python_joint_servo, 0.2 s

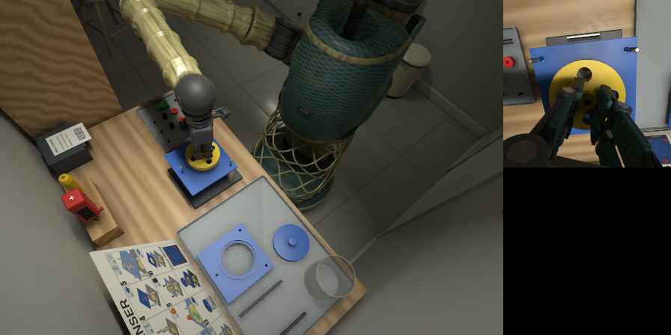R joints 123 44 78 115 115 91 -74, 619 -128 167, 0 0 -100, 62 79 0, 20. Torso joints 472. Camera 916 192 879, -42 -22 -88, -60 80 9
arm.servo_j([2.142, 0.773, 1.356, 2.001, 2.015, 1.586, -1.291])
arm.gripper.move(0.020)
torso.move(0.472)

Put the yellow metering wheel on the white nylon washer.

arm.servo_j([2.128, 0.775, 1.346, 2.010, 1.999, 1.570, -1.289])
arm.gripper.move(0.000)
